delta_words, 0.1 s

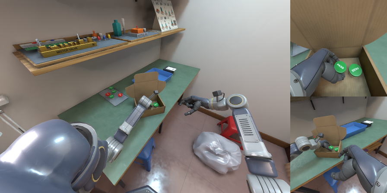R 231 437 397, -70 70 -9, -13 0 99, 41, tips 15 8 124, 15 85 126, 7 43 75, -10 40 66, -21 39 60. L 33 587 585, 42 87 27, 54 0 -84, 26, tips 15 -18 124, 15 -73 125, 7 -45 63, -10 -43 56, -22 -42 50. Base. Head 31 40. Camera 627, 0 65 76, 100 0 0

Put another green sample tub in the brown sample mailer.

R right 0 open 1t500500500i500500500m500500500r500500500l501500500 L down 14 tipaway 0 close 15t500488498i501512498m500500500r500501500l500500501 B500500500
